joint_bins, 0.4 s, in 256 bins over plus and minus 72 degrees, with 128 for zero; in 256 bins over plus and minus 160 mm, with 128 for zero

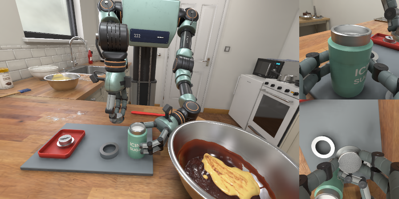R joints 37 -11 76 -10 -113 -160, 586 -156 1024, -1 0 -100, -96 29 0, 28, tips 0 -23 145, 12 23 146, -12 22 146. L joints 32 -12 37 83 -52 -18, 651 -86 967, 45 -87 -17, -89 -46 0, 51, tips 0 34 145, 12 -34 146, -12 -34 146. Torso joints 849. Base. Camera 990 -114 1249, -91 15 -38, 13 99 6

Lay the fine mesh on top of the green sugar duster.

156 124 87 130 141 126 27 128 128 128 128 128 128 128 128 128 128 128 129 128 128 128 73 128 129 129 128 128 127 128 128 127 128 128 128 128
